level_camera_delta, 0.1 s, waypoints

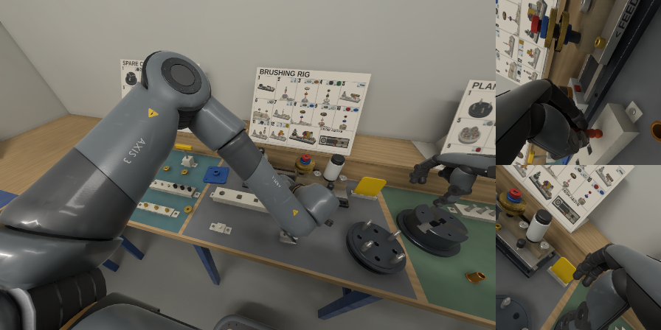R 444 316 261, 1 100 0, 9 0 100, 54, tips 17 11 124, 27 81 125, 6 82 125, -13 40 67. L 86 470 356, -54 82 20, -21 10 -97, 4, tips 17 -36 123, 24 -54 124, 6 -59 125, -13 -40 62. Base. Head 15 42. Camera 1399, 0 67 74, 100 0 0

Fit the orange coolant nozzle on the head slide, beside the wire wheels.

R499500501500499500499t499499500i500500500m500501500r500500500 L500497500499501499496t503475490i499511495m500513493r500500498 B500500500 E501500
